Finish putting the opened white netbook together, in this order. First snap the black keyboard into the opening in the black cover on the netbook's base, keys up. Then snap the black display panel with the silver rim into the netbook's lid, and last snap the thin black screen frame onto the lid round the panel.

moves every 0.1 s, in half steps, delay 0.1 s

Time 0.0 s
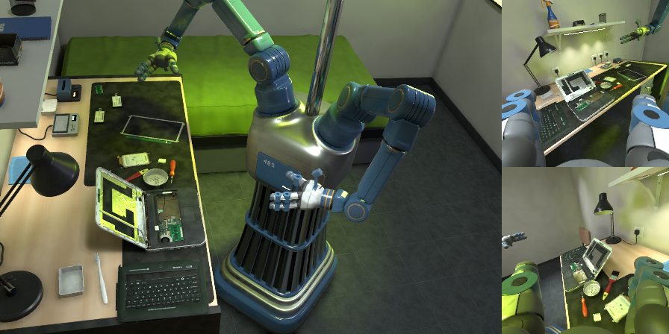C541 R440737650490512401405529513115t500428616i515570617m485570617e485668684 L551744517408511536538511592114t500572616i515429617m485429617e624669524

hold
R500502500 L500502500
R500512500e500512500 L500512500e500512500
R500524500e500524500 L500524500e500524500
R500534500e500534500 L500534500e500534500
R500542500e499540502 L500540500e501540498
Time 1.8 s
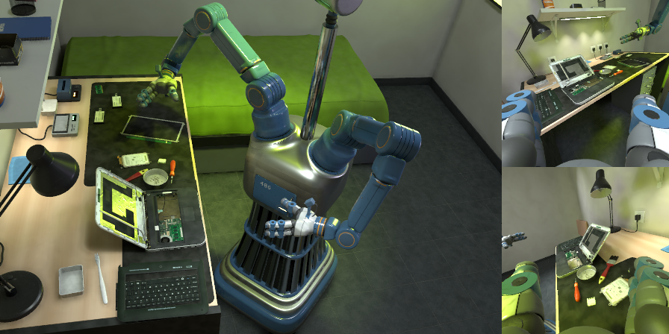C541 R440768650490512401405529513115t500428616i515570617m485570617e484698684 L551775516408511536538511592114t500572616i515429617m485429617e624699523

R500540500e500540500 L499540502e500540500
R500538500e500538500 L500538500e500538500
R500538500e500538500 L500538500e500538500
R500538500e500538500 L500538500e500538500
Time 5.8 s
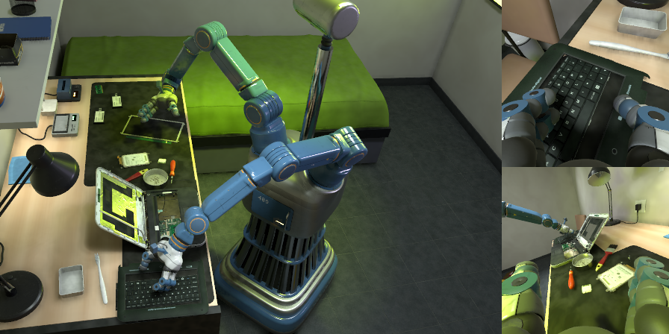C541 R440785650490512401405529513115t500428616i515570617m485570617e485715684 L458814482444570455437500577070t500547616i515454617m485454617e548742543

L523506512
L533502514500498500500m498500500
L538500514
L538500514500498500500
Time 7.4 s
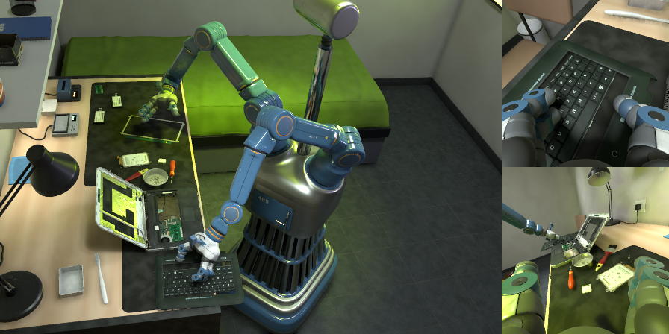C541 R440785650490512401405529513115t500428616i515570617m485570617e485715684 L486815494447569451433500574070t500547616i515454617m485455617e544722566

Le499498506
L502502501
hold
hold
L502498501
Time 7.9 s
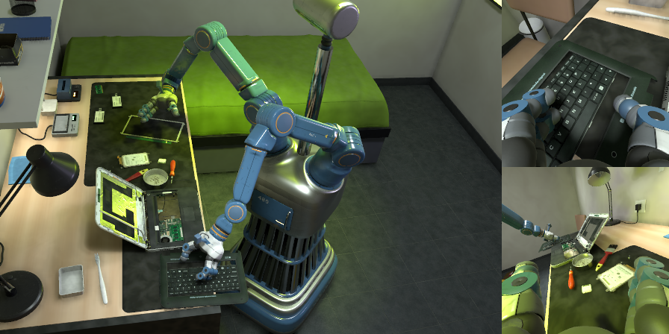C541 R440785650490512401405529513115t500428616i515570617m485570617e485715684 L489814495447569451433500574070t500547616i515454617m485455618e543721568

L502490501m496498500
L500482500t500494500i500506500m500499500
L498474499504498502500t500489500i500512500m503500500
L500462500508498506500t500491500i500509500
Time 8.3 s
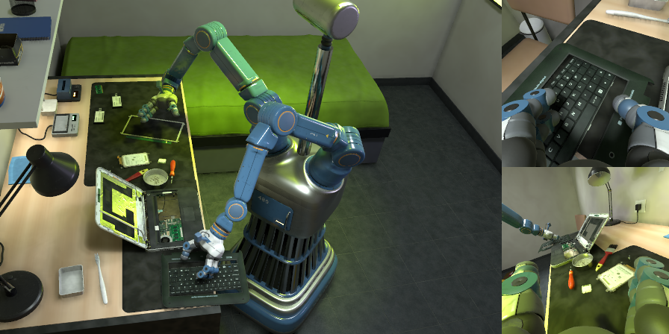C541 R440785650490512401405529513115t500428616i515570617m485570617e485715684 L489813495447569451432500574069t500546616i515455617m481454618e545719568

L504446500513496511500t500494498i500504499m503508499
L526448502521494517500t500480492i500516495m501523495
L556460503528490525500t500471485i500525490m500532490
L583474503536488531500t500501502i500500501m500500501
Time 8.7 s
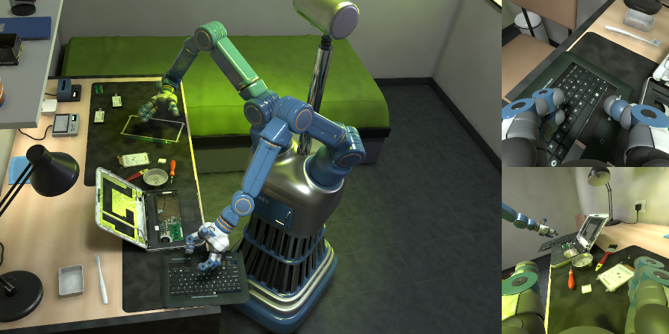C541 R440785650490512401405529513115t500428616i515570617m485570617e485715684 L493802495442569458430484570039t500529613i515469615m485466616e555709561

L600482505540488536500t500511505i500493503m500495503
L605490505542488537500
L599498507544486537500
L589510506546486538500
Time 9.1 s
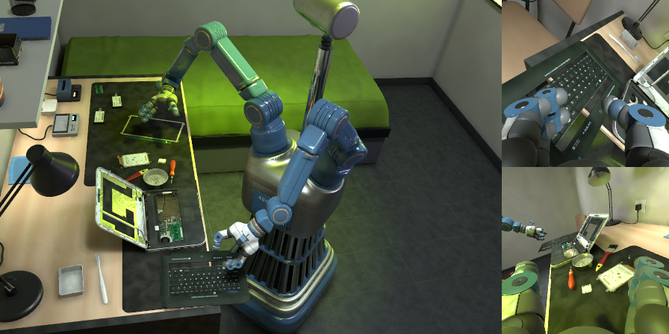C541 R440785650490512401405529513115t500428616i515570617m485570617e485715684 L514799496428563471433447552042t500533615i515468617m485467617e578701547

L579520503545486540500
L570530503543486539500
L564538502544486537500
L557540502544486537500
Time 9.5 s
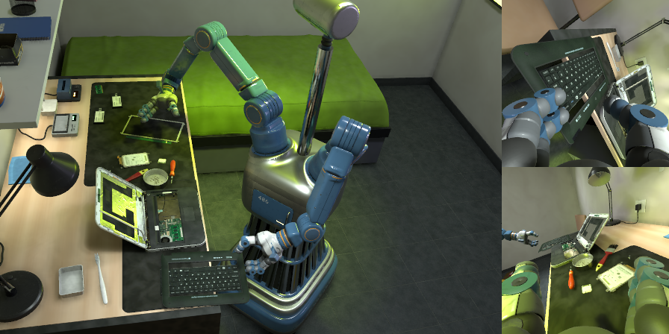C541 R440785650490512401405529513115t500428616i515570617m485570617e485715684 L530803497414547480449417523045t500535616i515467617m485467617e594705534

L555540501543486539500
L542530501532490529500
L520514501
hold
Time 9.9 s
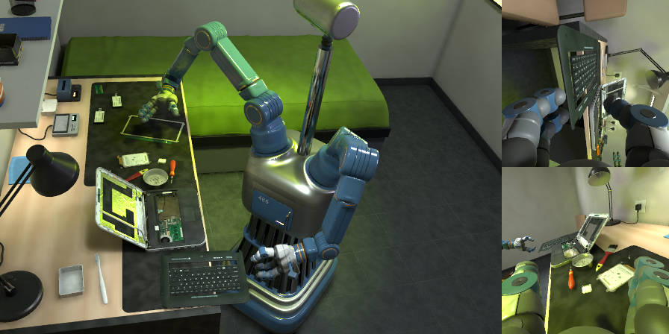C541 R440785650490512401405529513115t500428616i515570617m485570617e485715684 L541811497406531483469405494045t500535616i515467617m485467617e601718522

L499500502500500500500
L501500498
hold
hold
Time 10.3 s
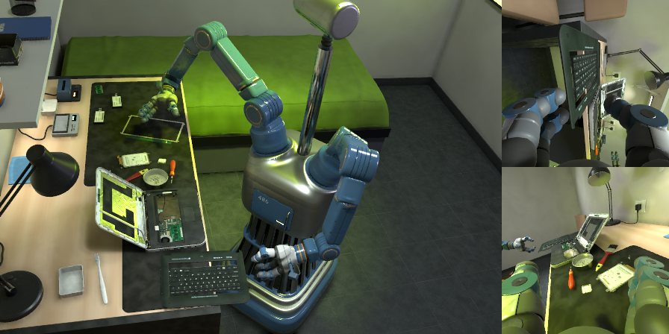C541 R440785650490512401405529513115t500428616i515570617m485570617e485715684 L541811497406531483470405494045t500535616i515467617m485467617e601719522

L494516499498502504500
L484540496497502510500
L479548494498502513500
L477540493499502511500
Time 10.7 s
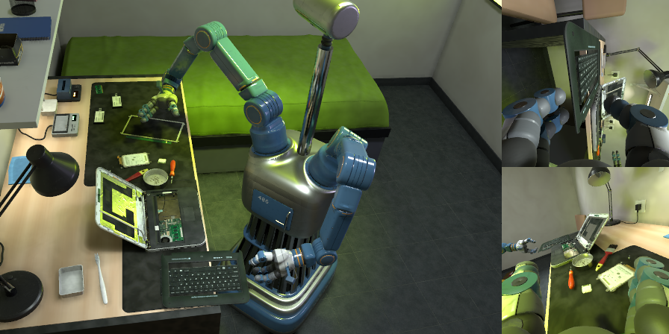C541 R440785650490512401405529513115t500428616i515570617m485570617e485715684 L538816496405526484474404496045t500535616i515467617m485467617e600724519

L474526494499502506500
L471514495498500504500
L469508496
L470506497499500502500
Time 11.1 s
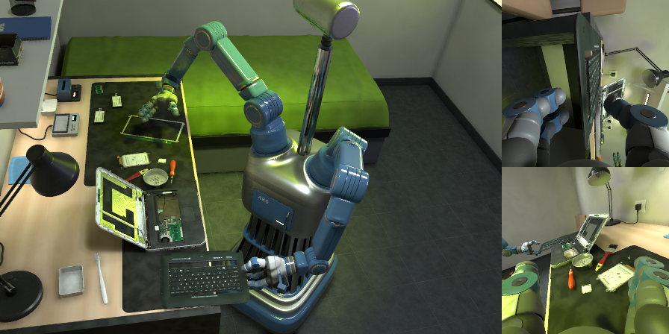C541 R440785650490512401405529513115t500428616i515570617m485570617e485715684 L532822495404522485479402497045t500535616i515467617m485467617e597734515

L479504498
hold
L498500499
hold
